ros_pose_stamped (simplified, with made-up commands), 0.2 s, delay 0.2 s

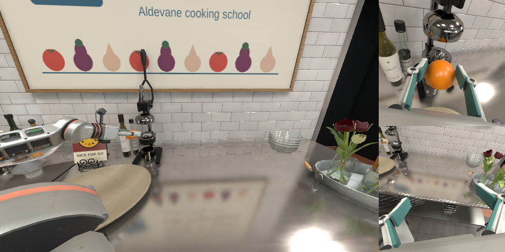R 364 -277 417, 59 68 -44, 81 -52 28, 144. L 415 720 228, 89 26 -38, 29 -96 1, 67. Camera 138 62 482, 71 63 -32, 66 -75 0
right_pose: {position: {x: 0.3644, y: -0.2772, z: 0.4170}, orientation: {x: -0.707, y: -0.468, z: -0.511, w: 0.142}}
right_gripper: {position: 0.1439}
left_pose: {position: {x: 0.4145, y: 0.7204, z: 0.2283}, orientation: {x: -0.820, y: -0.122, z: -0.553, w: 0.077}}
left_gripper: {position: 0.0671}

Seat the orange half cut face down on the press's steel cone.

right_pose: {position: {x: 0.3645, y: -0.2773, z: 0.4169}, orientation: {x: -0.707, y: -0.468, z: -0.511, w: 0.142}}
left_pose: {position: {x: 0.4198, y: 0.7329, z: 0.2274}, orientation: {x: -0.818, y: -0.131, z: -0.554, w: 0.087}}
left_gripper: {position: 0.0659}
